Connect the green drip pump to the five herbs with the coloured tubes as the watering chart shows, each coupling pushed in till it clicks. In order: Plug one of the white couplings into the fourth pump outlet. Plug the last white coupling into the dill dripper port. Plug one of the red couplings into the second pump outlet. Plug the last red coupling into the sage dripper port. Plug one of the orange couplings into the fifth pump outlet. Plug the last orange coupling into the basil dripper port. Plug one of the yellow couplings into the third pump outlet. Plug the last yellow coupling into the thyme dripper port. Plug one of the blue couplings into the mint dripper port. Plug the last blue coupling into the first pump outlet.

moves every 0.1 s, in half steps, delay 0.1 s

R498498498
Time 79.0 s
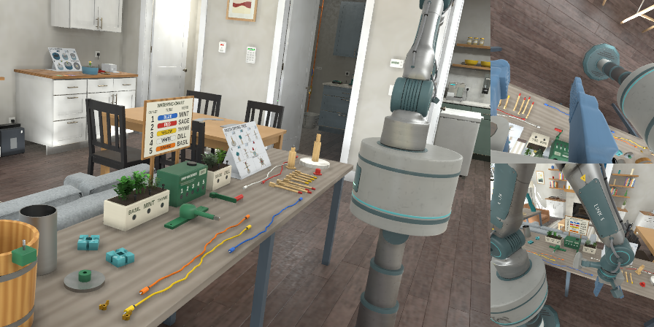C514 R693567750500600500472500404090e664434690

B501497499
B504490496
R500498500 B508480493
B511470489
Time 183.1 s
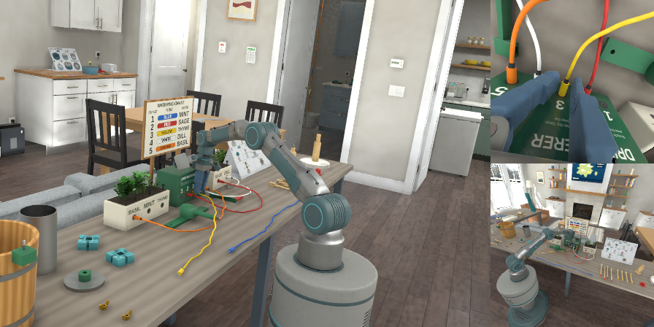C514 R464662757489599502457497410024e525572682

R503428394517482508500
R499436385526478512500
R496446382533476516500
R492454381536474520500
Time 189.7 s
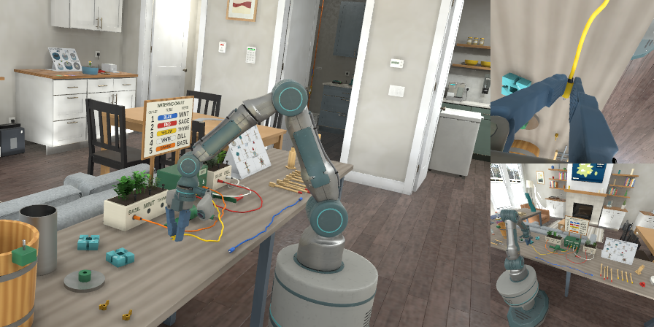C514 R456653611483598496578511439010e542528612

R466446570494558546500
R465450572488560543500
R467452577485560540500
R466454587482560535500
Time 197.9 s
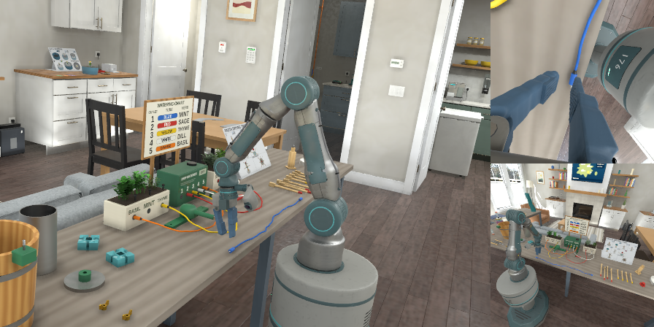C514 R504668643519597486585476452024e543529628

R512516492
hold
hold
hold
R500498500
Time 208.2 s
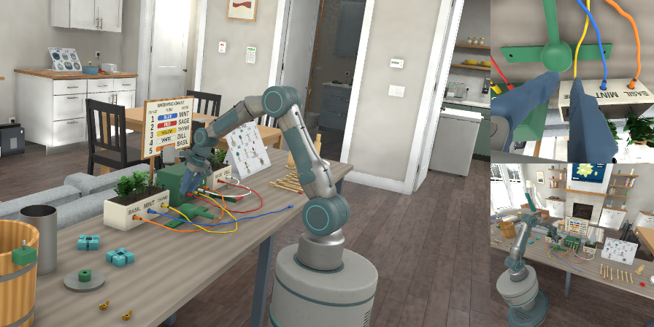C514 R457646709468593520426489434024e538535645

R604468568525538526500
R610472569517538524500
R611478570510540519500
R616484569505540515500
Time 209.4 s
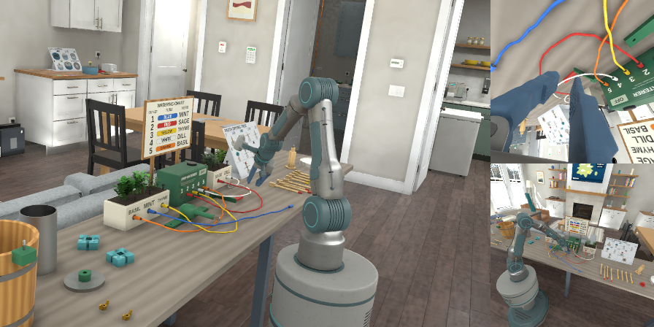C514 R528644750481585549405471513024e565529649

R621534556473538502500
R617538553468536505500
R613544552469534511500
R608550551472530514500
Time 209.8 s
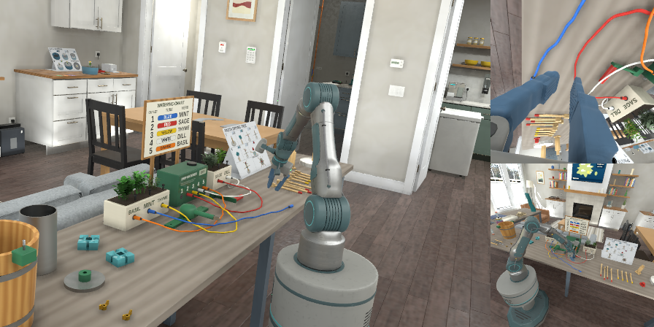C514 R555653763486594531415472546024e571536664

R602558549479528514500
R592564549483526511500
R569562540488520506500
R541556528493512503500
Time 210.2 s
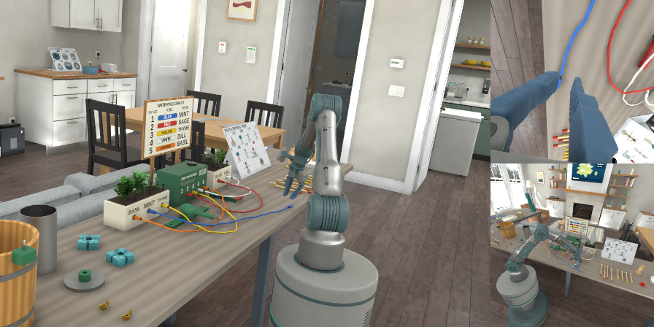C514 R571665772483596522425473561024e580547680

R517538514498506500500
hold
hold
hold
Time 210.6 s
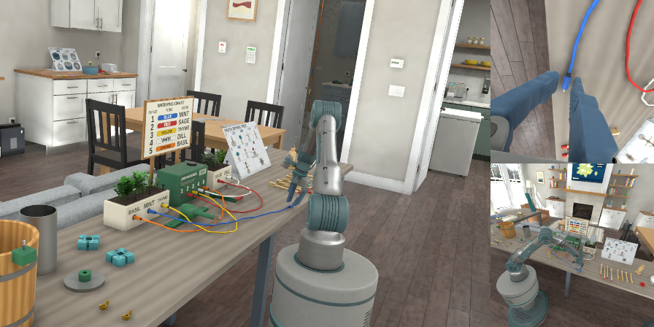C514 R573670774484596522427474563024e581551684

hold
hold
hold
R501496496
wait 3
R502510500502500500494
R502522502
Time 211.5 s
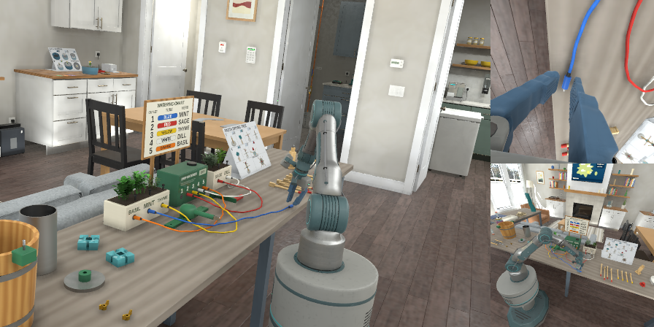C514 R573670774484596522427474563024e581551684

R500526502
R498522502
R498518502
R498514502
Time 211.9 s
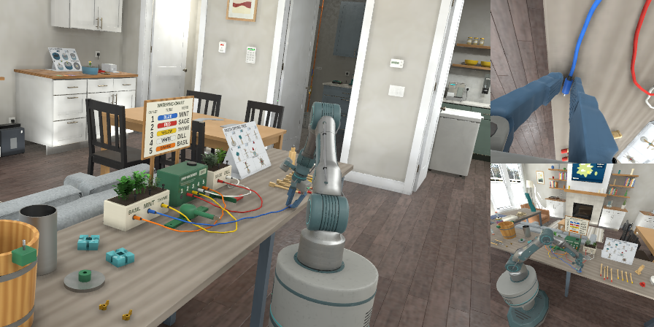C514 R573676774484596522427473563018e581554687

R500510502
R500506500
hold
hold
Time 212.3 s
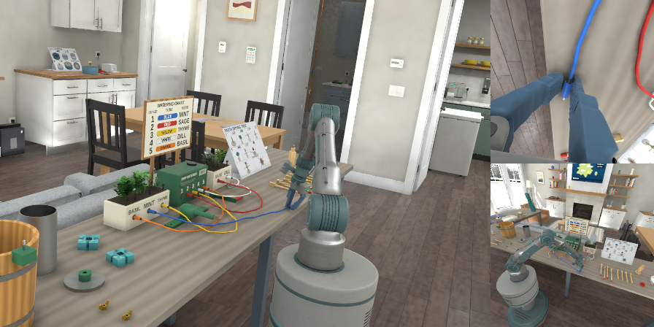C514 R573678775484596522427473563018e580555687

R500504500500500500491
R500504500500500500491
R500504500500500498483
hold
hold
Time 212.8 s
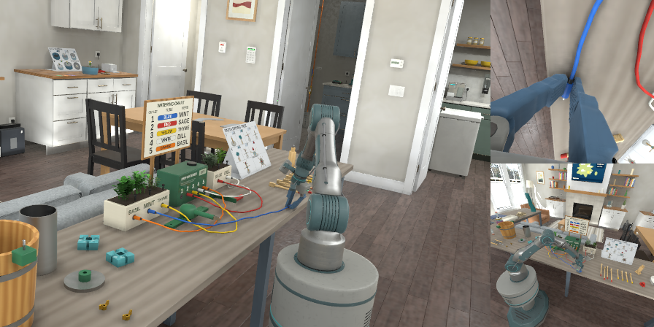C514 R572678775484596522427474563010e580555688

R500504500502500500500
R498492498
R495470497502498498500
R480440489507490495500
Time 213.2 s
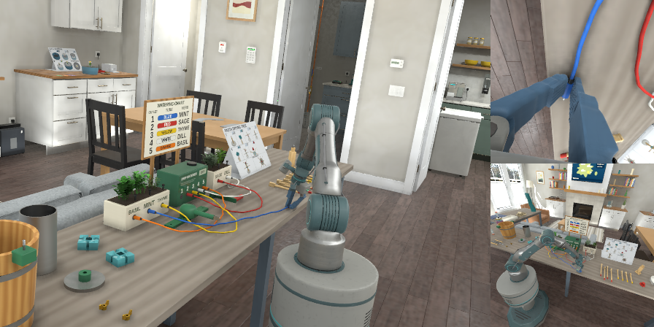C514 R572677775484596522427473563010e580554686

R459416481514474491500
R443414473520460484500
R431424470524452477500
R426436471528450474500
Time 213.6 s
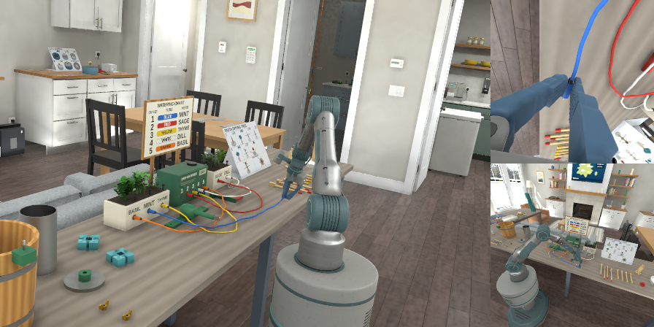C514 R563661771487594530413474543010e574542674

R424444473531448472500
R421450470532446476500
R417458469531442480500
R411464466527442481500
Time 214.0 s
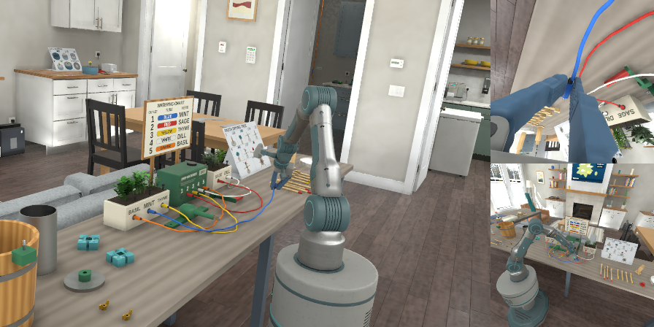C514 R546651766490588547401488502010e567534661

R405470465523442480500
R400476463518442482500
R396484460517442481500
R390492459513442480500
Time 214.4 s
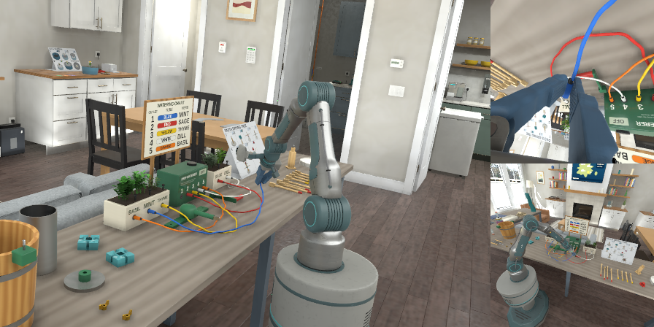C514 R527646759481582555409505460010e562532654

R387500456509444479500
R385510456503446478500
R383518455497450479500
R383530453486458480500
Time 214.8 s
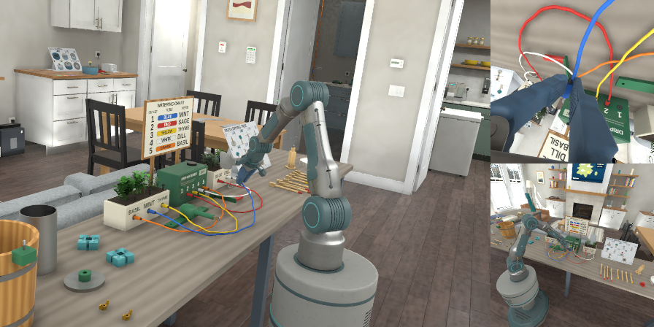C514 R503647751473583550434522428010e554534654

R388540452471470481500
R392548453460480479500
R395552456453486479500
R398556463455492482500
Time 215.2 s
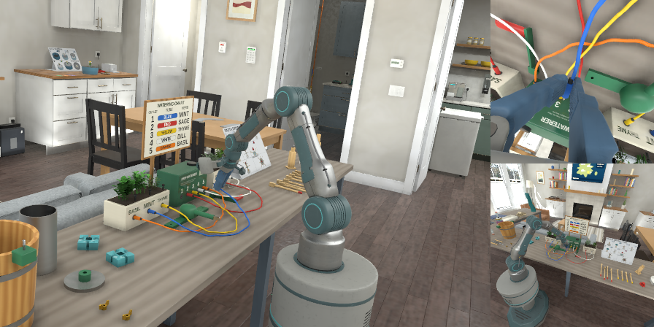C514 R480656742479594525453513413010e538545663

R399556473463496483500
R411550486474498488500
R431536499
R458518505
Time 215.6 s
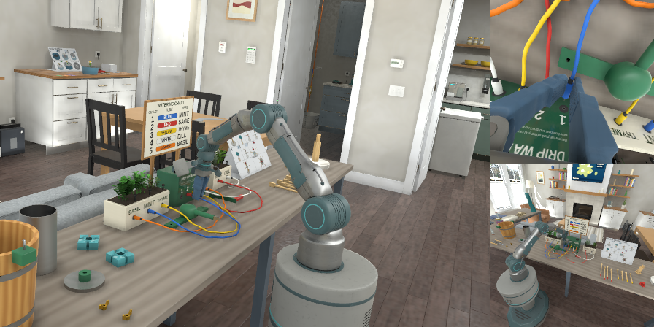C514 R460667738489599501456497410010e523563673

R483504502
hold
hold
hold
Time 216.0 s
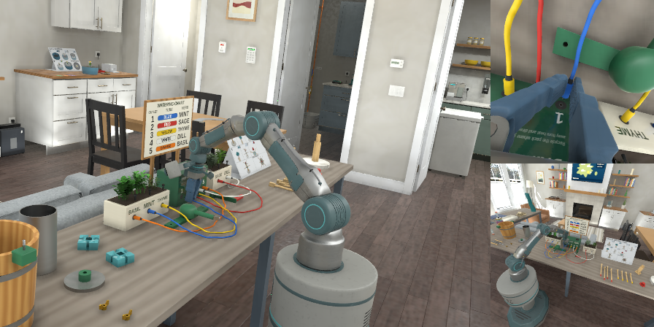C514 R456669738488599502456496410010e522565673

R496496501498500498500
R490494506499502496500
R488496506
R489498504
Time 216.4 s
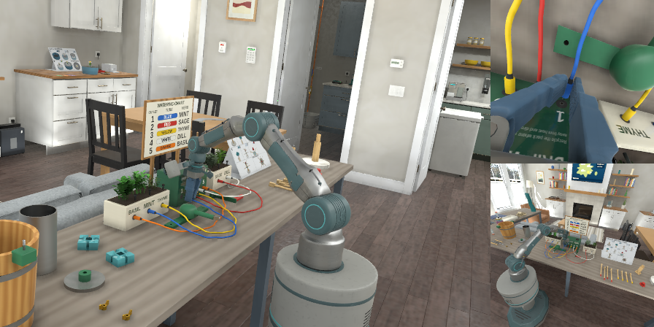C514 R455668740490600501455496411010e520568674

R489498504
R489498504
R489498504
R487496505
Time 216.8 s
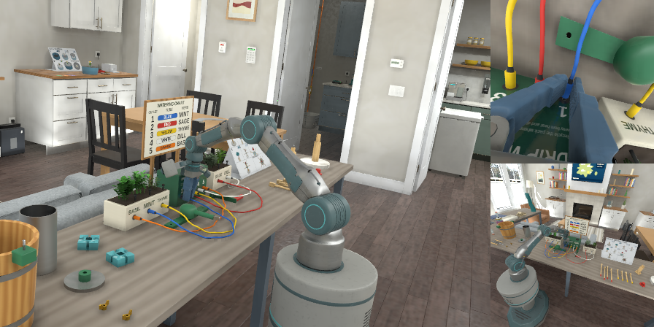C514 R453669740490599501455496411010e519570675

R484496509
R481496510
R484498509
hold
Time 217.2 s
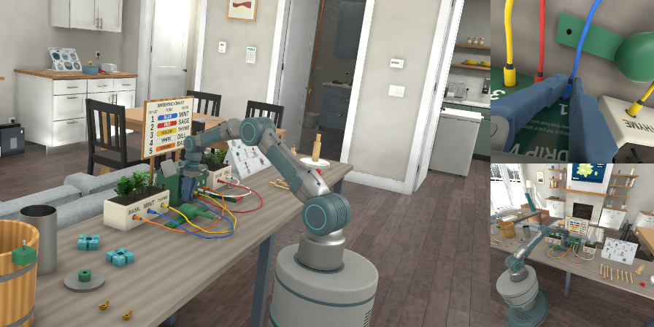C514 R451668741491600500455496411010e518573676

R498498500
R505500497
hold
R505500495
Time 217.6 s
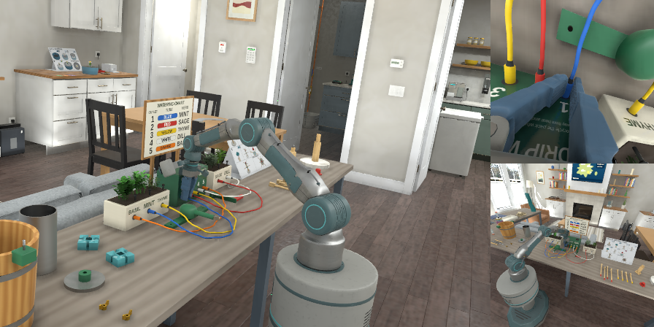C514 R451668742490600501456497410010e518571675

hold
hold
R503496497500500500500
hold
